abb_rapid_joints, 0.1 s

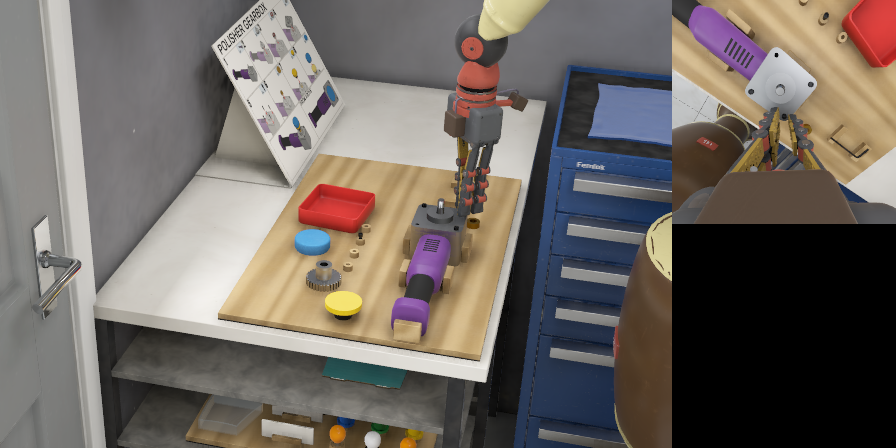R joints 16 2 35 108 0 35 -53, 465 -121 96, 0 0 -100, 61 -79 0, 14. Torso joints 258. Base. Camera 385 1549 943, 15 -87 -48, -98 -19 2
MoveAbsJ [15.6,1.7,34.8,108.0,-0.1,35.2,-53.1], vmax, fine, tool0;
g_MoveTo 14.1;
Set_torso [258.2];
Set_base [0.0,0.0,0.0];

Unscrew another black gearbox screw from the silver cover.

MoveAbsJ [15.2,1.5,35.0,108.2,-0.2,35.2,-22.6], vmax, fine, tool0;
